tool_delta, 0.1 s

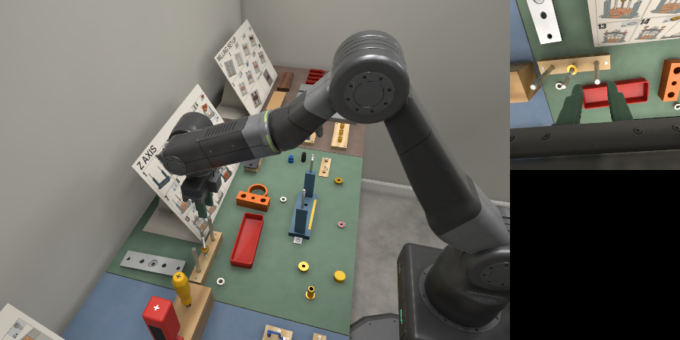R -136 643 573, 0 100 0, 27 0 96, 31. Base. Camera 811, -1 67 74, 100 2 0

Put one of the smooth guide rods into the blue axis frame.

R500501504 B500500500
